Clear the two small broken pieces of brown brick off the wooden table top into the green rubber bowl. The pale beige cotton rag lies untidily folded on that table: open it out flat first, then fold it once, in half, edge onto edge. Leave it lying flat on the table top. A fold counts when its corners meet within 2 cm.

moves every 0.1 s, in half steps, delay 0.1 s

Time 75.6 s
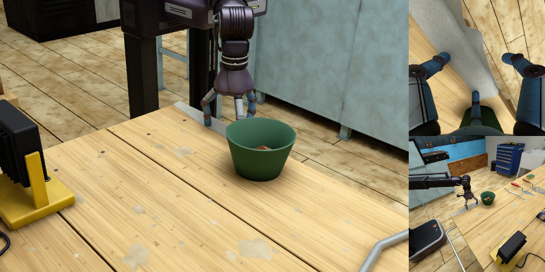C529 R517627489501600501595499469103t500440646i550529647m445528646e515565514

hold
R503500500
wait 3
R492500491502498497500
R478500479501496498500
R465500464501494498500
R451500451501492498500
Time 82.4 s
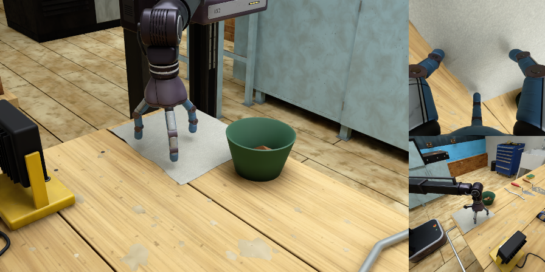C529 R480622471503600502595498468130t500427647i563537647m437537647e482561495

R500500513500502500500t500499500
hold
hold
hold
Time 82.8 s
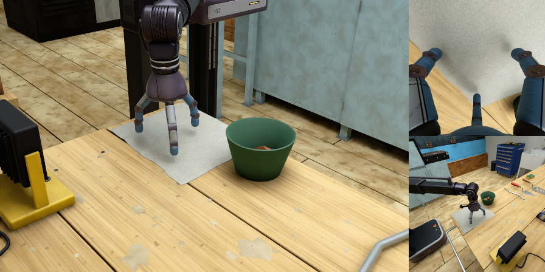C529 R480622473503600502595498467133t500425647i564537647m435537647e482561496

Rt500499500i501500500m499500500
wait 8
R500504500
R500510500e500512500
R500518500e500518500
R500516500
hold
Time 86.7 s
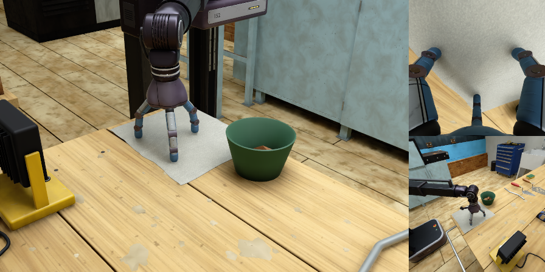C529 R479627472502600502595499467134t500424646i564537647m435538647e481565495

R446502455
R440502450
R439502447
R439502447
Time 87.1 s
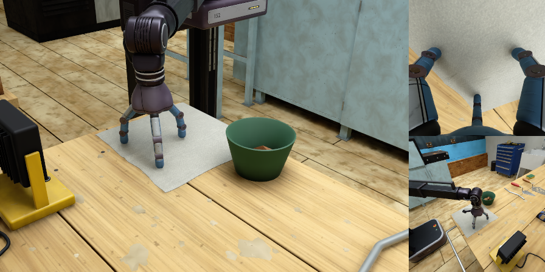C529 R471627464502600502595499467134t500424646i564537647m435539647e474565488

R438502446
R438502446
R438502446
R438502446
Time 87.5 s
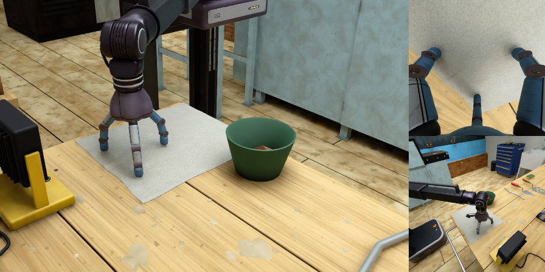C529 R461627456502600502595499467134t500424646i564537647m435539647e465565479

R438502449
R449502462
R462502474
R477502488
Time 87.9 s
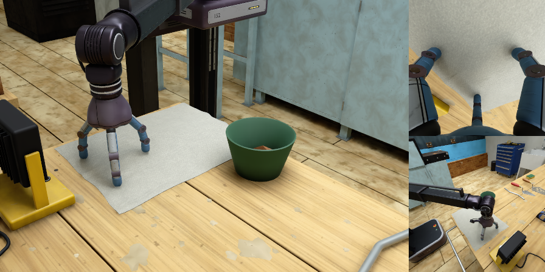C529 R452627449502600502595499467134t500424646i564537647m435539646e457565472

hold
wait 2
R497500498
R497492498e494490498
R497478498e494478498
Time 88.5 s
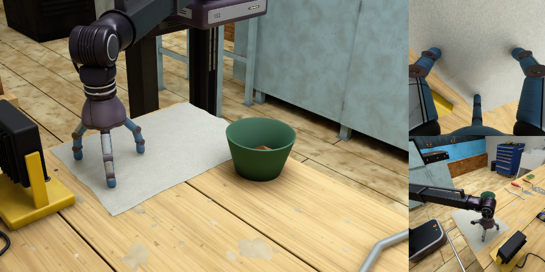C529 R451626449502600502595499467134t500425646i564537647m435539646e456565472

R498466499e496466499
R500466500e498466499
hold
R500508500e500506500
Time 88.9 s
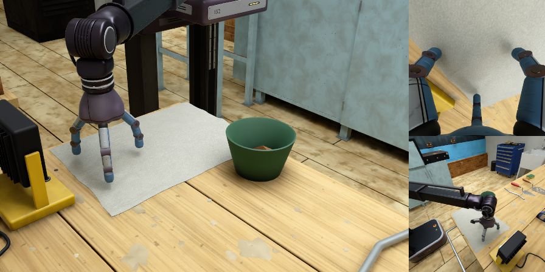C529 R451622448503600502595498467133t500425647i564537647m435537647e455560472

hold
hold
hold
hold
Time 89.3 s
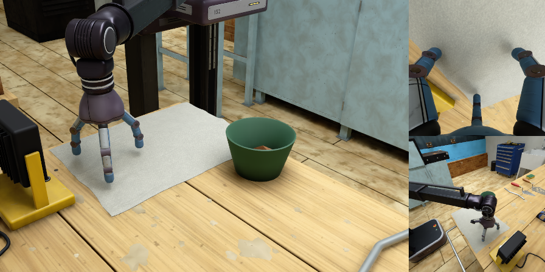C529 R451623448503600502595498467133t500425647i564537647m435537647e455562472

R500498500500502500500t500505500i498499500m503498500
R500500500500506500500t500510500i493496500m508496500
R500500500500512500500t500512500i491495500m510495500
R500500500500520500500i491495500m510495500
R500500500502526501500t500505500i491495500m510494500
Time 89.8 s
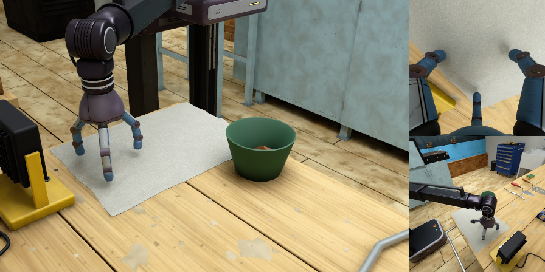C529 R451623449503600502593498463114t500436647i557533647m444533647e455562472

R500498500502532501500t500504500i491495500m510494500
R500498500500536503500t500505500i491495500m510494500
R498500499499540502500t500507500i491495500m510494500
R497500498499544502500t500508500i490494500m510494500
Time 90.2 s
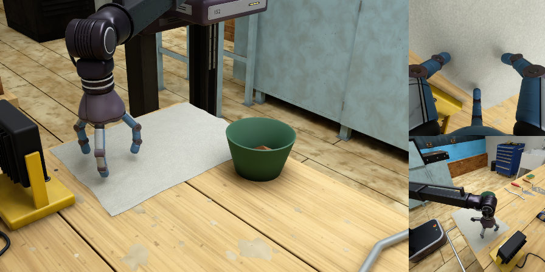C529 R451623448502600502585499447092t500442647i546527647m456526647e455562472

R494500495498546503500t500508500i490494500m510494500
R493500492496548505500t500508500i490494500m511494500
R492500491496548505500t500509500i489494500m511494500
R490500490495548506500t500512500i489494500m506496500
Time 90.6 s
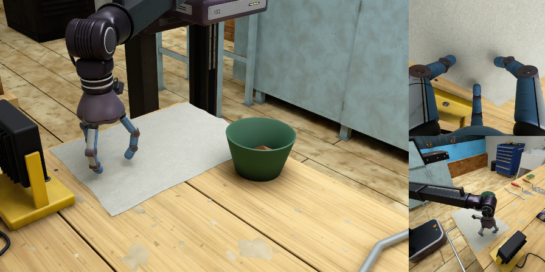C529 R450623448501600500567500426066t500453647i534520647m468519647e455562472

R488500489495548506500t500512500i495497500m505497500
R487498488492548507500t500512500i495497500m504498500
R485498486492544507500t500502500i495497499m504497499
R485498486491542506500t500506498i489493496m510494496
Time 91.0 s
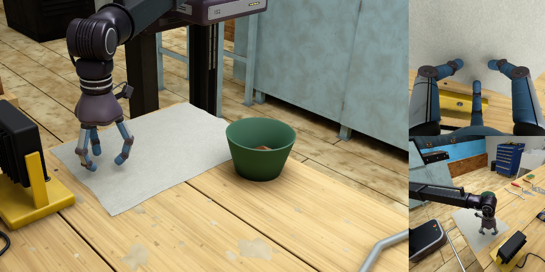C529 R447623446497600497544499410045t500467647i526515647m475515647e456562472

R485498486491538506500t500505500i499500500m501500500
R485498486490532507500t500506499i496498499m504498499
R482498487491526508500t500500501i505503502m496503502
R485498486492520507500t500500501i504502501
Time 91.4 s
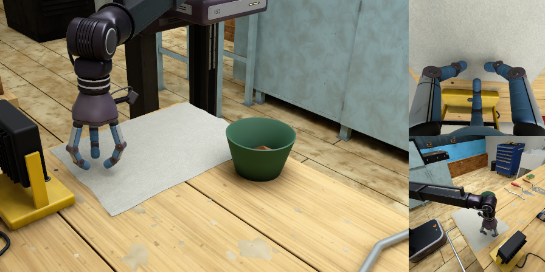C529 R445623443492599493524495403034t500472646i520512646m480512645e456562472

R485498486492514507500m496502501
R485498486492508507500t500501500
R487496488492502507500
R488496489494500508500
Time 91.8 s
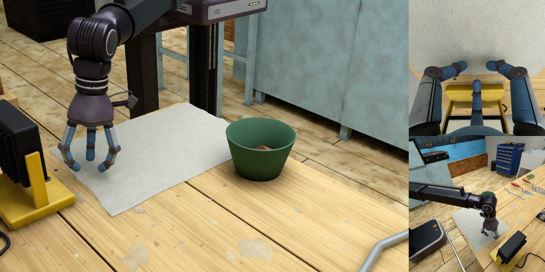C529 R442622441487599490517492402040t500472647i524514647m476514647e456562472

R489496492495500506500
R490498493495500506500
R492498494
R494498495498500503500
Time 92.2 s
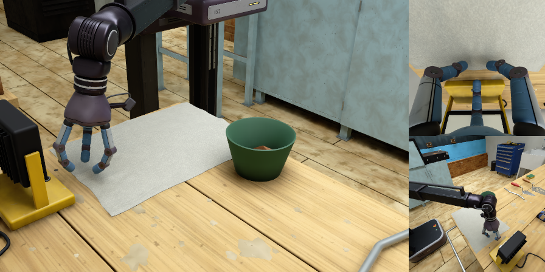C529 R440622439484598487517489402040t500472647i524514647m476514647e456562472

hold
R497498498499500502500
hold
hold
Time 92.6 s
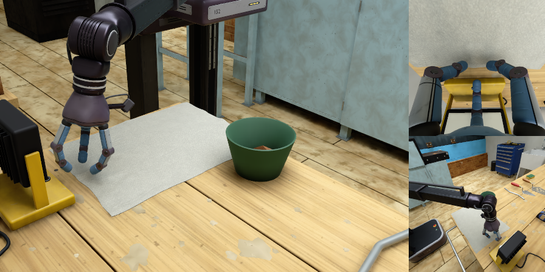C529 R439622438482597486517489402040t500472647i524514647m476514647e456562472

R500500500
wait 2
R500504500
R500512500e500512500
R500520500e500520500
R500520500e500520500
